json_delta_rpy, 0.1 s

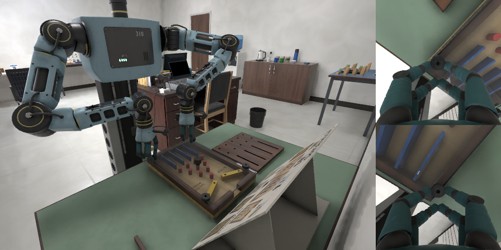R 291 -77 845, 0 0 -100, 62 -79 0, 21, tips 18 -19 130, 19 18 131, -19 6 127, -19 -7 127. L 286 134 842, 1 0 -100, 68 -73 0, 18, tips 19 17 130, 19 -18 131, -19 -7 127, -19 8 127. Base. Camera 859 -374 1256, -68 61 -41, 67 74 -2

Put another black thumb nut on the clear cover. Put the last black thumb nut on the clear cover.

{"right": {"position": {"x": -0.9, "y": -0.2, "z": 0.0}, "rotation": {"roll": 0.0, "pitch": 0.0, "yaw": -0.5}, "grip": 0.05}, "left": {"position": {"x": -0.4, "y": 0.9, "z": -0.1}, "rotation": {"roll": 0.1, "pitch": 0.0, "yaw": -0.6}, "grip": 0.03, "thumb": {"thumb_x": 0.0, "thumb_y": -1.2, "thumb_z": -1.0}, "index": {"index_x": 0.0, "index_y": 1.7, "index_z": -0.8}, "ring": {"ring_x": 0.0, "ring_y": -0.7, "ring_z": -0.9}}}
